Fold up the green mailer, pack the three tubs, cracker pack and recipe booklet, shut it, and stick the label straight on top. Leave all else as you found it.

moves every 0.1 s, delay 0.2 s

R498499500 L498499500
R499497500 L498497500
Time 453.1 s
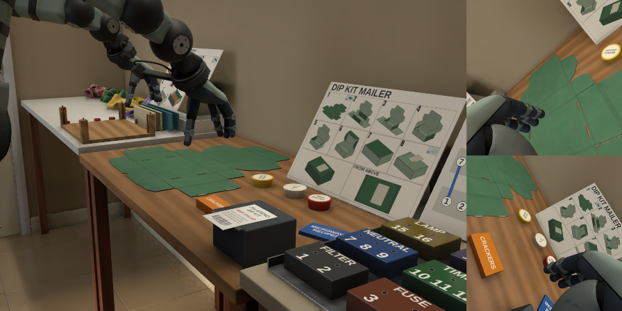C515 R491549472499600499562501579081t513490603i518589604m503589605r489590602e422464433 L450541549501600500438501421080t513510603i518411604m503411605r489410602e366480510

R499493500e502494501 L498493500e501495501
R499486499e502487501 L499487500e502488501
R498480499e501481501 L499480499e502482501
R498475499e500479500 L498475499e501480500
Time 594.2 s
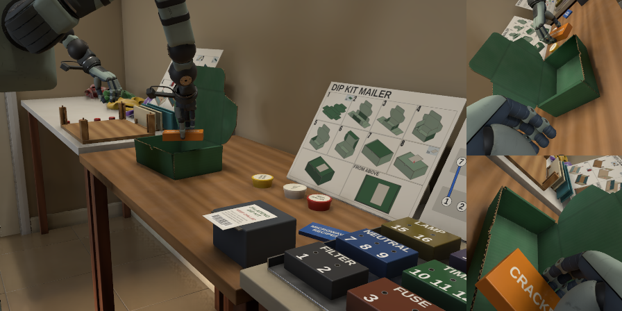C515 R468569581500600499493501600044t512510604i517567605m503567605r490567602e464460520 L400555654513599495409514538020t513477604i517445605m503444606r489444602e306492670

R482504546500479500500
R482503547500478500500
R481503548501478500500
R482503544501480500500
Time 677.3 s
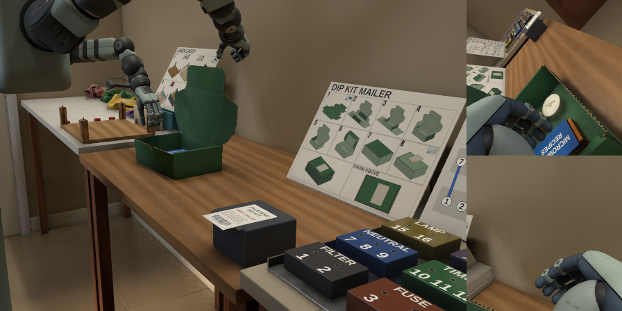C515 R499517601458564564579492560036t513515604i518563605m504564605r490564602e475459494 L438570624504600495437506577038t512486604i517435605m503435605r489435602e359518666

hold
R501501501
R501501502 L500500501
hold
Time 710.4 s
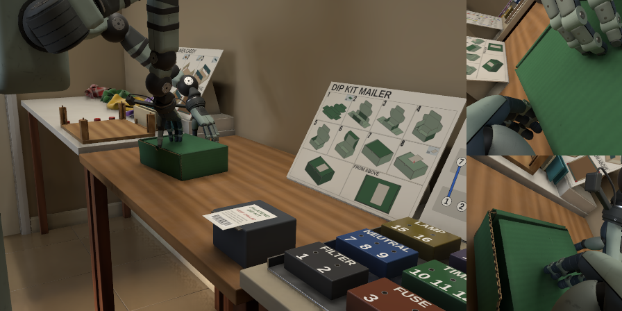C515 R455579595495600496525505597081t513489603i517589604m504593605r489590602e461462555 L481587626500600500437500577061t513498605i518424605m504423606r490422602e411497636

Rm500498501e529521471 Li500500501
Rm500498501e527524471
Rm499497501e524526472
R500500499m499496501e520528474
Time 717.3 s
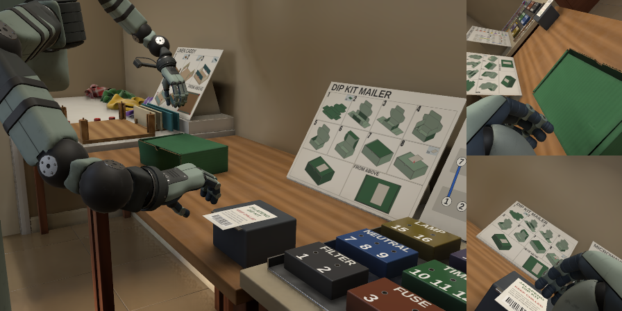C515 R488572444526575561568441543032t513517605i517562605m503562605r489563603e412511438 L457556637500600501437499578035t513485605i518437606m504437605r490436602e395461642

R513514510507499491500
R513508510503500495500
R512502509501500498500
R511499508
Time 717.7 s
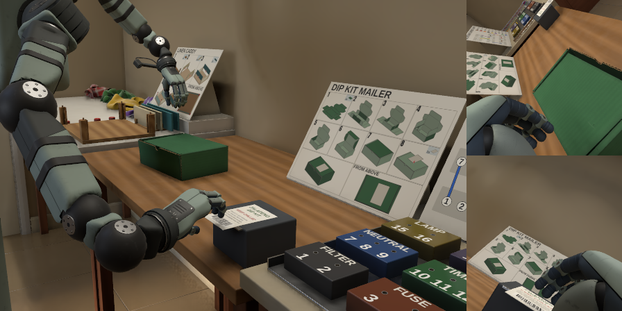C515 R492580448532558575556425534032t513517605i517562605m503562605r489563603e421532446 L457556637500600500437500578035t513485605i518437606m504437605r490436602e395461642

R508498506
hold
hold
hold
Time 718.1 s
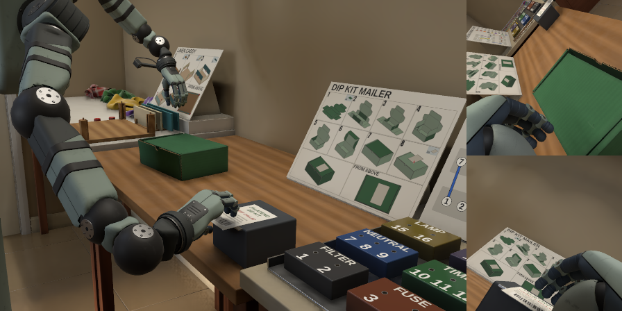C515 R497580451533557576555423534032t513517605i517562605m503562605r489563603e425534447 L457556637500600500437500578035t513485605i518437606m504437605r490436602e395461642

Rt500503499i500499500m500499500r500497500
Rt500507499i500496500m500495500r500494500
hold
Ri500496500m500495500r500494499
Rt500503500i500496500m500495500r500494499
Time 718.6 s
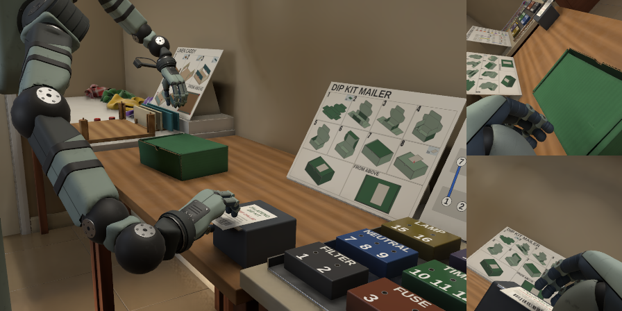C515 R497580451533557576555423534029t513520604i517561605m503561605r489560603e425534447 L457556637500600500437500578035t513485605i518437606m504437605r490436602e395461642

Rt500503500i500496500m500495500r500494500
Ri500496500m500495500r500495500
Rt500503500i500496500m500495500r500495500
Rt500503500i500496500m500495500r500495500
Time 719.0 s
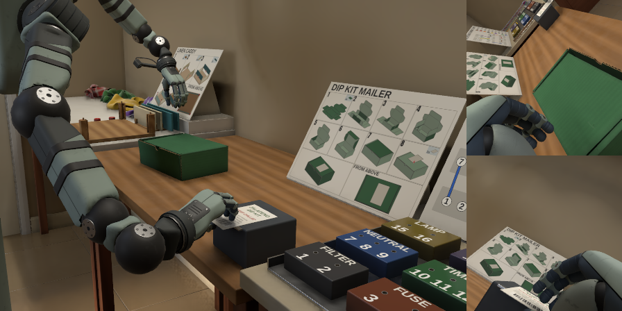C515 R497580451533557576555423534018t513525604i517556605m504554605r489553602e425534447 L457556637500600500437500578035t513485605i518437606m504437605r490436602e395461642

Rt500503500i500496500m500495500r500497500
Rt500504500i500496500m500495500r500500499
Rt500504500i500496500m500495500r500500499
R500499501i500496500m500499500
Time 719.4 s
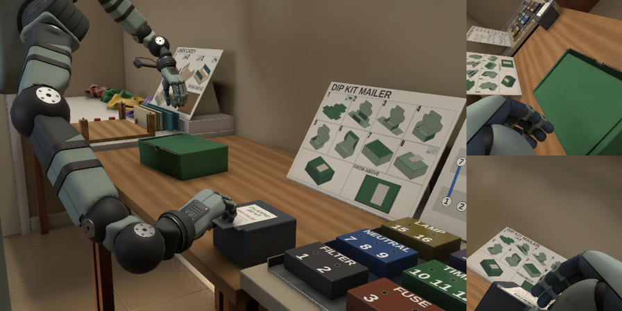C515 R497580451533557575555423534010t513527604i517551605m504548605r489549603e425534447 L456556637500600500437500578035t513485605i518437606m504437605r490436602e395461642

R500498501t500500499i500495500m500500499
R500498501i500495500m500500499
R500498501t499499500i500495500
R499497500t500506499i500499499m500498500
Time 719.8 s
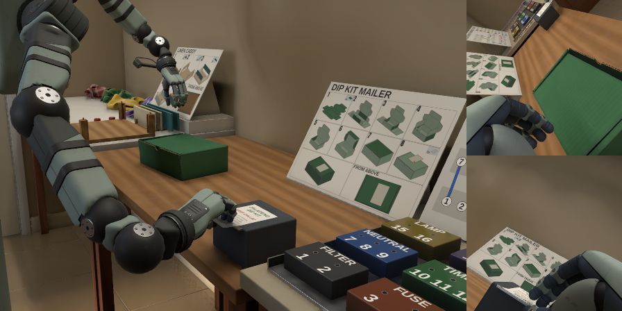C515 R497580451533557576555423534006t513528605i517546605m503547606r489549602e425533447 L456556637500600500437500578035t513485605i518437606m504437605r490436602e395461642

Rt500512497i500497498m500497499r501499500
Rt501516495i500495496m500495498
hold
Rt500513496i500493496m500494498r500499500
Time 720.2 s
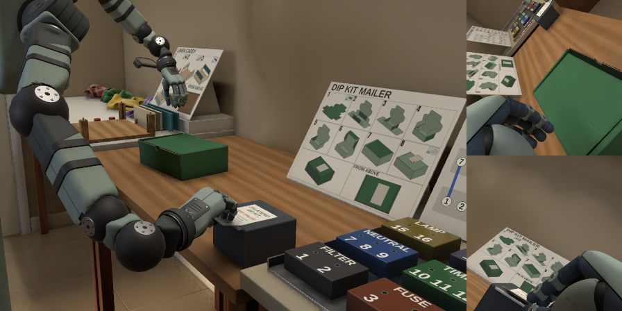C515 R497579451533557575555423534001t514530604i517542605m503546605r489549602e425533447 L457556637500600500437500578035t513485605i518437606m504437605r490436602e395461642

R499499501m500493498
R500493501
R501485501t501510496m501493497r500499499
R500476501
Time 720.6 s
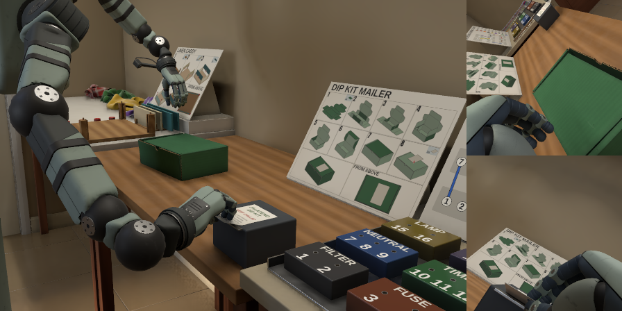C515 R497579451533557576554423534000t513534603i518543605m503546605r490548602e424533447 L456556637500600500437500578035t513485605i518437606m504437605r490436602e395461642

R499469501t501510496 L498499500
R498465500m500496498
R499462500
R500461501
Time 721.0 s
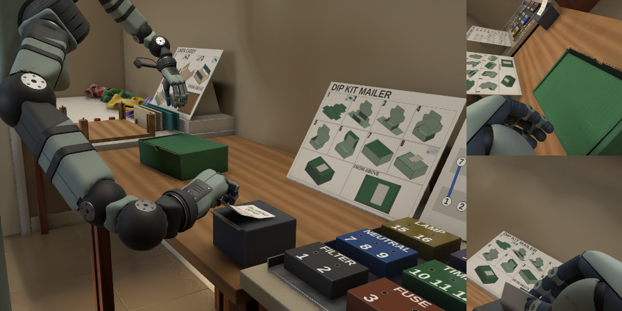C515 R498570452533557575555424534000t514534603i518543605m504543605r490547601e420527443 L457556637500600500437500578035t513485605i518437606m504437605r490436602e395461642

R500463502
R499476501
hold
hold
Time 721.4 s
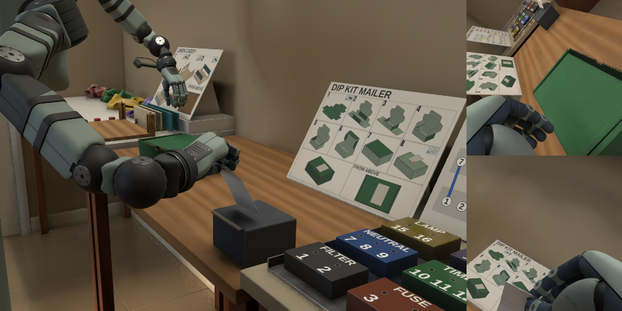C515 R498555452532557575555424534000t514534603i518543605m503543605r490547601e415517439 L457556637500600500437500578035t513485605i518437606m504437605r490436602e395461642

hold
hold
hold
hold
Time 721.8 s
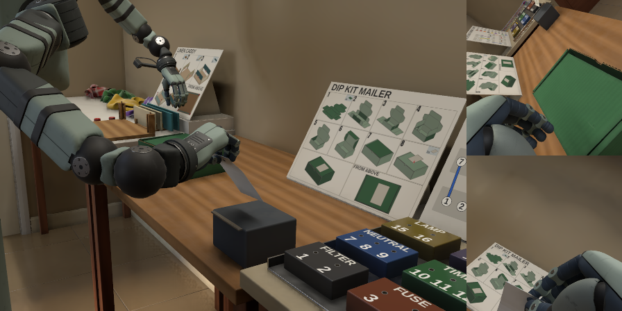C515 R498553452533557576555424534000t514534603i518543605m503543605r490547601e414516439 L457556637500600500437500578035t513485605i518437606m504437605r490436602e395461642

Re509503501
R499499500
Re510504502
Re512506503
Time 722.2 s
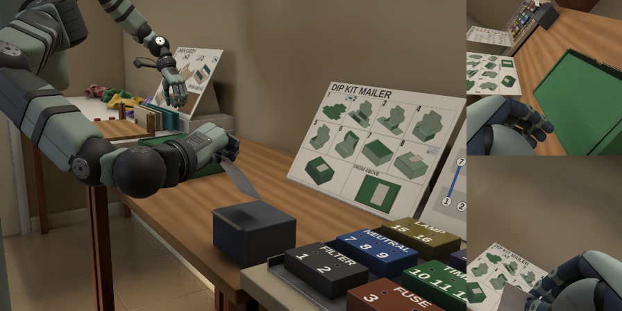C515 R498553452533557575555424534000t514534603i518543605m503543605r490547601e415516439 L457556637500600500437500578035t513485605i518437606m504437605r490436602e395461642

Re513507503
Re512508504
R497499513 L501504496
R492498535501499499500 L507514489
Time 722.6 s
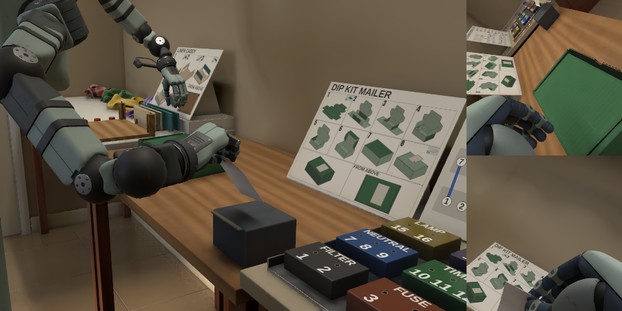C515 R498553452533557575555424534000t514534603i518543605m503543605r490547601e419518440 L457556637500600500437500578035t513485605i518437606m504437605r490436602e395461642

R488499551501499500500i498492496m501495497 L508516488
R487499556501500501500 L505509493
R486500555501500501500
R486500555502500501500e518473502
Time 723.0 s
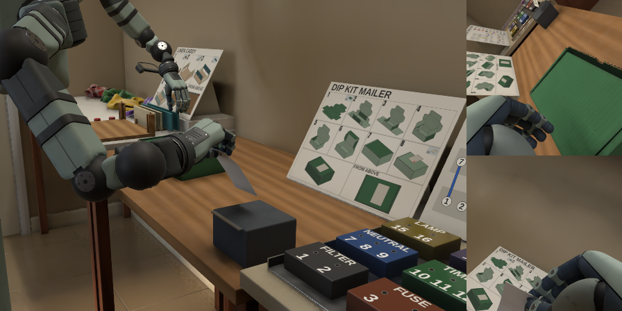C515 R496552464532556576555423533000t514534603i518543605m503543605r490547601e423508438 L459560633500600500437500578035t513485605i518437606m504437605r490436602e398464641

R486499555e515481504 Le498501503
R486499556e516487504
R487499555501499501500t502510496i500493497m500497498e517493505
R487499556e518500505
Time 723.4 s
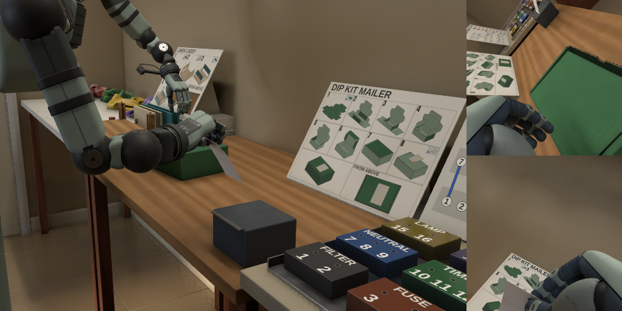C515 R491553487532555577556424531000t513534603i517543604m504542604r490547601e430494438 L460561633500600500437500578035t513485605i518437606m504437605r490436602e399464641

R487499555501500501500
R486499554501500501500
R486499554
R487499555502499500500
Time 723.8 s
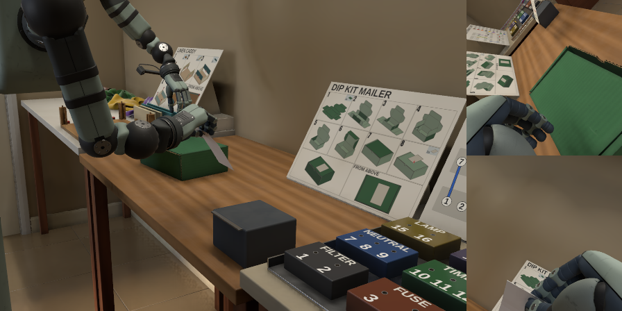C515 R486553511531555578557424530000t514534603i517543604m504543604r490547601e437493441 L460561633500600500437500578035t513485605i518437606m504437605r490436602e398465641

R487499555
R487499555501500501500
R487500555501500501500e550531545
R486499556e542537550
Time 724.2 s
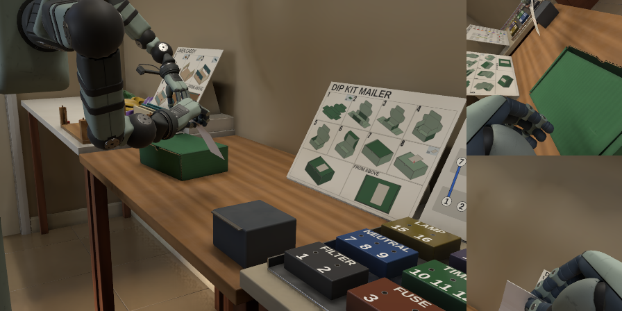C515 R481552534530553579558424529000t514534603i517543604m504543604r490547601e452501448 L460561633500600500437500578035t513485605i518437606m504437605r490436602e398465641

R486499555501500501500e528539546
R486498555502501501500e518543544
R486499555e510544543
R486499555501500500500e503543543
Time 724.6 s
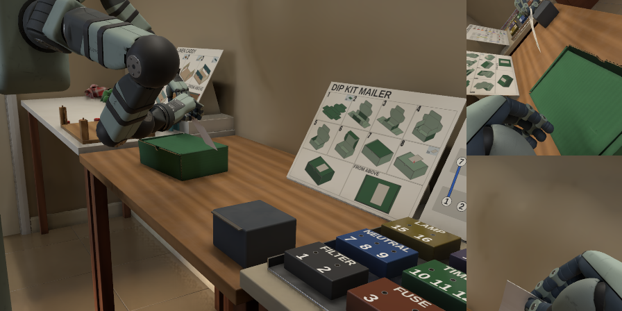C515 R476553558529553580559424528000t514534603i517543604m504543604r490547601e470515467 L460561633500600500437500578035t513485605i518437606m504437605r490436602e398464641

R487499554501500500500e497540541
R487499555501500501500e491540540
R487499555501500501500e486539540
R487499554501500501500e481537540
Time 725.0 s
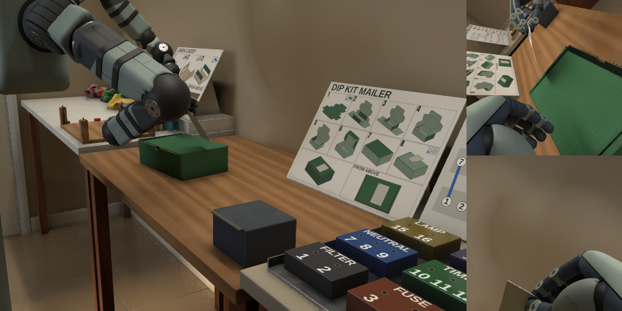C515 R471553581530551581560424526000t514534603i517543604m504543604r490547601e472534485 L460561633500600500437500578035t513485605i518437606m504437605r490436602e398464641

R489499542e482527531
R494499520e491512515
hold
hold
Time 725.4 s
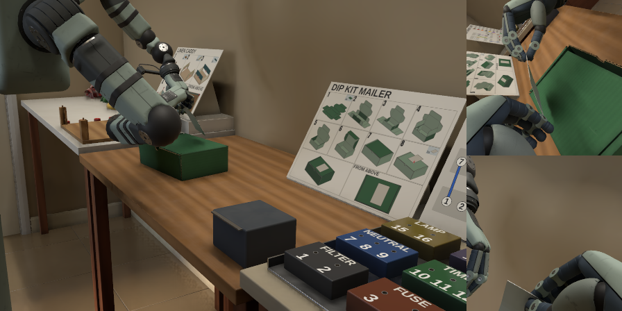C515 R467553603529551581561425526000t514534603i517543604m504543604r490547601e464549500 L460561633500600500437500578035t513485605i518437606m504437605r490436602e398464641

hold
hold
R499499500
L499500501
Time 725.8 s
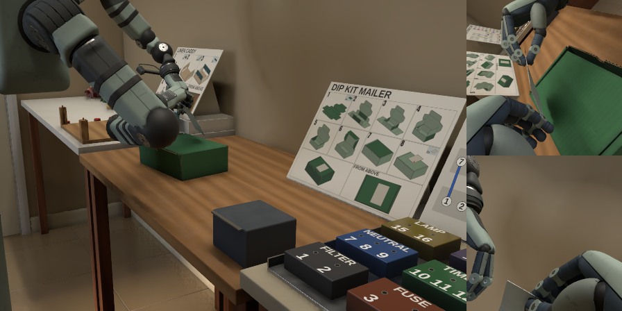C515 R466553604529551581561425526000t514534603i517543604m504543604r490547601e464549501 L460561633500600500437500578035t513485605i518437606m504437605r490436602e398464641

hold
hold
hold
R500502499497490496500
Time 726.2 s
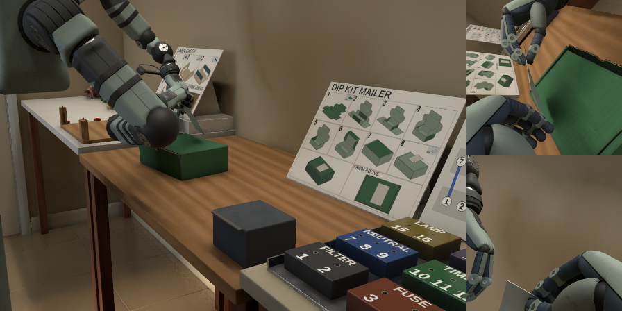C515 R466552604529551581561425526000t514534603i517543604m504543604r490547601e464549501 L460561634500600500437500578035t513485605i518437606m504437605r490436602e398465641

R500505499494481493500
R501505497494485495500
hold
hold
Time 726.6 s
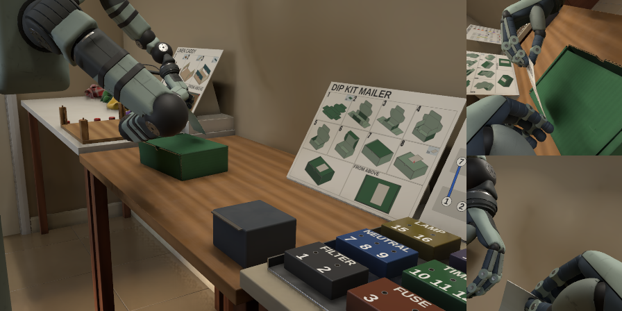C515 R466554604519554582551423539000t514534603i517543604m504543604r490547601e470542496 L460561634500600500437500578035t513485605i518437606m504437605r490436602e398465641

R498499501500499500500
hold
hold
R499508499
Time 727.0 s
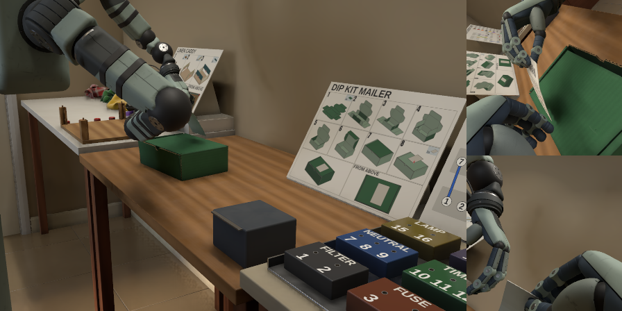C515 R466554604516555582549423541000t514534603i517543604m504543604r490547601e471539494 L460561634500600500437500578035t513485605i518437606m504437605r490436602e398465641

R498516499
R495520497t500510496m500497499
R491519494
R488519491
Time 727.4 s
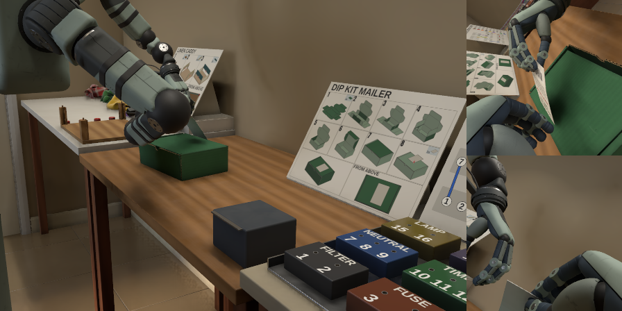C515 R466559604516555582549423541000t514534603i517543604m504543604r490547601e471540494 L460561634500600500437500578035t513485605i518437606m504437605r490436602e398465641

R487519490
R488518491e489511497
R490518493
R492519495
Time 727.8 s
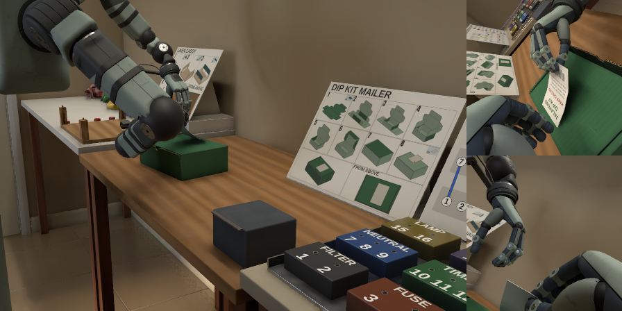C515 R462567600516555582549423541000t514534603i517543604m504543604r490547601e467543493 L460561634500600500437500578035t513485605i518437606m504437605r490436602e398465641

R494517496
R497510498
hold
hold
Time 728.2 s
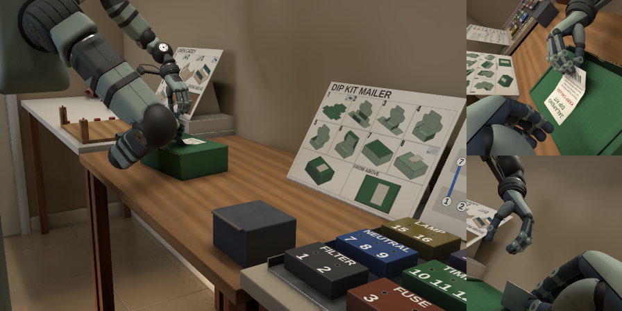C515 R459574598516555582549423541000t514534603i517543604m504543604r490547601e464547493 L460561634500600500437500578035t513485605i518437606m504437605r490436602e398465641

hold
L505504488
L512509477
R499499499 L515511472500499500500
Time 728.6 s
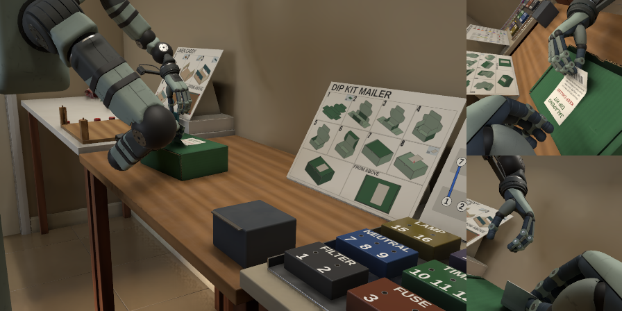C515 R459575598516555582549423541000t514534603i517543604m504543604r490547601e463548493 L460561633500600500437500578035t513485605i518437606m504437605r490436602e398465641

L516510473
L515511473
L515511473
L514511473500499500500
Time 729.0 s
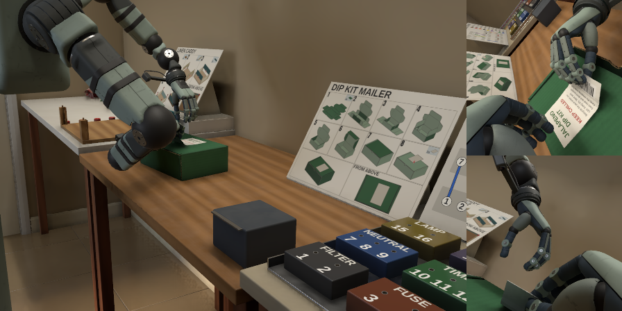C515 R459575598516555582549423541000t514534603i517543604m504543604r490547601e464548493 L467566622500600500437500577035t513485605i518437606m504437605r490436602e404468637

L513512475
L509516483
L504518491
L500515497
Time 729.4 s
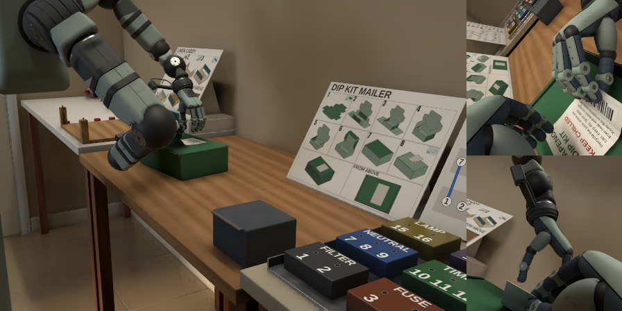C515 R459575598516555582549423541000t514534603i517543604m504543604r490547601e463548493 L473571611499600500436500577035t513485605i518437606m504437605r490436602e410472631

L499511500
L499508501
L498506500
L498504500
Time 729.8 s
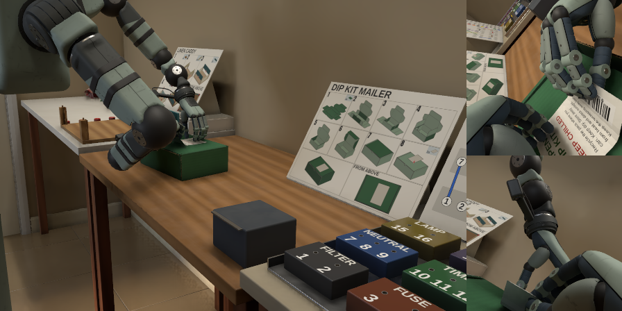C515 R459575598516555582549423541000t514534603i517543604m504543604r490547601e463548493 L474578610499600500436500577035t513485605i518437606m504437605r490436602e412478630

Lt500499500
hold
Li500499500
Rt500508497i500495498
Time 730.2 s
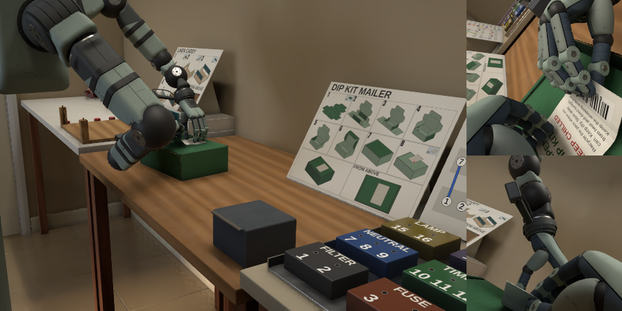C515 R459575598516555582549423541000t514534603i517543604m504543604r490547601e463548493 L474578610500600500436500577035t513485605i517438605m504437605r490436602e412479630

Rt500503499i500498499m500499499 Lt500499499m499500501
Rt500499500i500501500m500501500 Li500498500
Rr500501500
Rt500499500i500501500m500501500r500502500
Rt500499500i500501500m500501500
Rt500497500i500503500m500503500r500504500 Lt500500501i501498500
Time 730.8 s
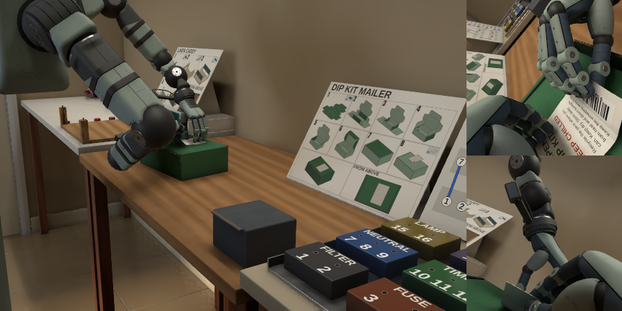C515 R459575598516555582549423541000t514533603i517544605m504544605r490547601e464548493 L474578609500600499436501577034t513484604i517437605m503438605r490436602e412479630

Rt500492500i500507500m500508500r500506501 Lm500498502
Rt499490501i500508501m500508501
Rt499490501i501506501 Li500501500
Rt499492501r500501500
